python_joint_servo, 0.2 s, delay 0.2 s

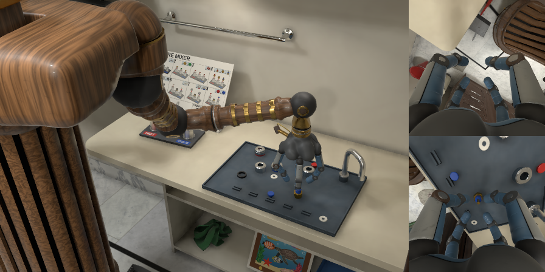R joints -26 47 89 107 -48 -102 0, 523 -525 93, 0 1 -100, 24 -97 -1, 52, tips 0 -35 179, 35 0 179, 0 36 179, -35 0 179. L joints 77 77 -96 142 77 -97 140, 436 299 276, 0 0 -100, -26 -96 0, 60, tips 0 40 179, 39 0 179, 0 -40 179, -40 0 179. Torso joints 409. Base. Camera -692 -786 1067, 75 37 -54, 40 -91 -6
right.servo_j([-0.449, 0.818, 1.562, 1.860, -0.838, -1.780, -0.006])
right.gripper.move(0.052)
right.move_thumb(0.000, -0.035, 0.179)
right.move_index(0.035, 0.000, 0.179)
right.move_middle(0.000, 0.036, 0.179)
right.move_ring(-0.035, 0.000, 0.179)
left.servo_j([1.336, 1.340, -1.673, 2.474, 1.341, -1.689, 2.440])
left.gripper.move(0.060)
left.move_thumb(0.000, 0.040, 0.179)
left.move_index(0.039, 0.000, 0.179)
left.move_middle(0.000, -0.040, 0.179)
left.move_ring(-0.040, 0.000, 0.179)
torso.move(0.409)
base.move(0.000, 0.000, 0.000)

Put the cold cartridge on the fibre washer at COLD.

right.servo_j([-0.448, 0.813, 1.565, 1.857, -0.832, -1.773, -0.005])
right.move_thumb(0.000, -0.035, 0.178)
right.move_index(0.035, 0.000, 0.178)
right.move_ring(-0.035, -0.001, 0.179)
left.move_index(0.040, 0.000, 0.179)
